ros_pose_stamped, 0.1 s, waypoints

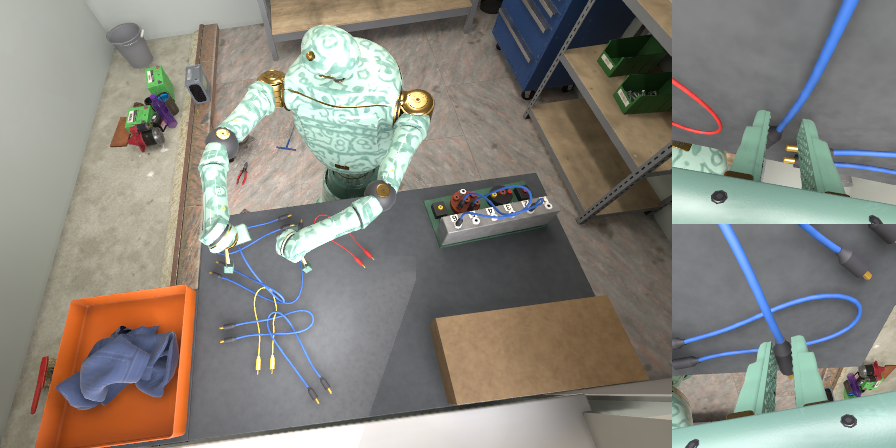R 615 -205 96, -27 -22 -94, 60 -80 1, 14. L 522 -45 21, -48 -23 -85, 44 -90 0, 25. Base. Camera 918 273 1028, -42 -19 -89, -28 96 -7
right_pose: {position: {x: 0.6153, y: -0.2053, z: 0.0956}, orientation: {x: 0.933, y: 0.313, z: -0.166, w: 0.060}}
right_gripper: {position: 0.0145}
left_pose: {position: {x: 0.5218, y: -0.0450, z: 0.0207}, orientation: {x: 0.937, y: 0.216, z: -0.269, w: 0.061}}
left_gripper: {position: 0.0250}
base: {forward: 0.0000, left: 0.0000, turn_left: 0.000}

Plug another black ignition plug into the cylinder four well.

right_pose: {position: {x: 0.6153, y: -0.2052, z: 0.0954}, orientation: {x: 0.933, y: 0.312, z: -0.169, w: 0.061}}
right_gripper: {position: 0.0004}
left_pose: {position: {x: 0.5217, y: -0.0450, z: 0.0155}, orientation: {x: 0.937, y: 0.216, z: -0.269, w: 0.061}}
base: {forward: 0.0000, left: -0.0001, turn_left: 0.000}
